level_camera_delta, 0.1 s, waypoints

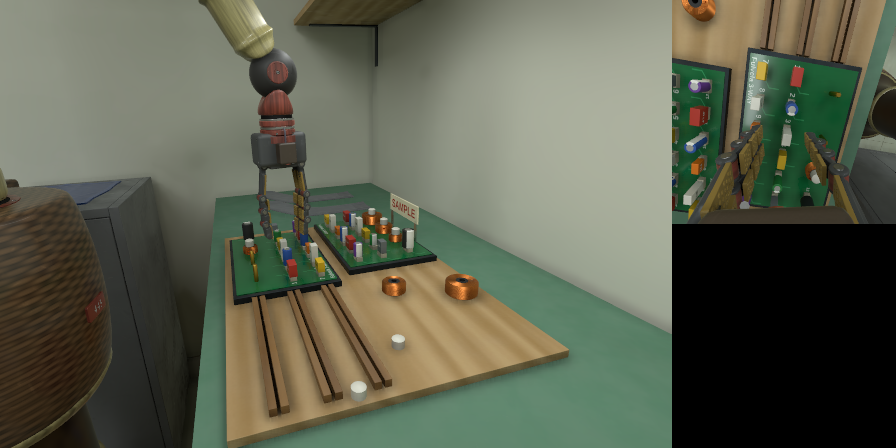R -110 223 683, -1 100 0, -88 -1 -48, 55. Camera 325, -1 31 95, 100 4 0

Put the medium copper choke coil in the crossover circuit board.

R594500445500499499500
